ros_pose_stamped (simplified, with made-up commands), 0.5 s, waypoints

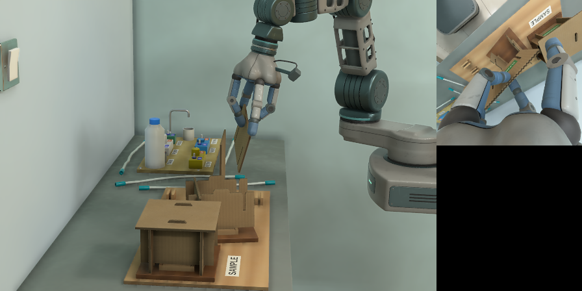R 479 246 273, 20 8 -98, 95 22 22, 0, tips 0 -9 156, 98 0 156, 0 8 157, -97 0 156. Base. Camera 333 1872 651, 12 -96 -26, -99 -13 1
pose: {position: {x: 0.4790, y: 0.2457, z: 0.2728}, orientation: {x: 0.616, y: 0.780, z: 0.096, w: 0.055}}
gripper: {position: 0.0000}
thumb: {thumb_x: 0.0000, thumb_y: -0.0093, thumb_z: 0.1562}
index: {index_x: 0.0977, index_y: 0.0000, index_z: 0.1558}
middle: {middle_x: 0.0000, middle_y: 0.0081, middle_z: 0.1569}
ring: {ring_x: -0.0972, ring_y: 0.0000, ring_z: 0.1558}
base: {forward: 0.0000, left: 0.0000, turn_left: 0.000}

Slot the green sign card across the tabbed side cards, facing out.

pose: {position: {x: 0.4877, y: 0.2451, z: 0.1615}, orientation: {x: 0.613, y: 0.776, z: 0.106, w: -0.106}}
thumb: {thumb_x: 0.0000, thumb_y: 0.0115, thumb_z: 0.1418}
middle: {middle_x: 0.0000, middle_y: -0.0253, middle_z: 0.1314}
base: {forward: 0.0001, left: 0.0000, turn_left: 0.000}
